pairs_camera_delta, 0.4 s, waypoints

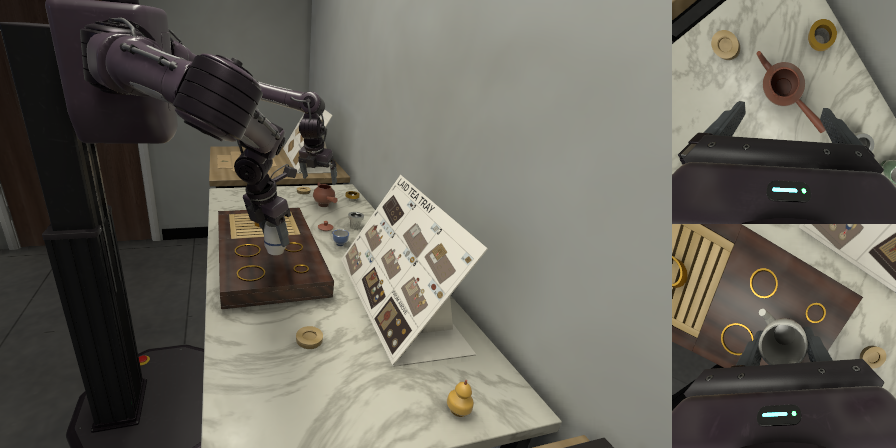R -150 31 988, 14 77 62, 75 33 -57, 55. L -60 -169 1450, 10 71 70, 90 24 -36, 110. Base. Camera 596, 7 -90 -43

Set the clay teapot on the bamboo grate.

R: position x=+13 y=-25 z=+53 rotation rx=+1.5 ry=-19.0 rz=-9.2 grip=-10 | L: position x=+8 y=+5 z=+20 rotation rx=+0.6 ry=-4.5 rz=-2.0 | base forward=+0 left=+0 turn_left=+0.0
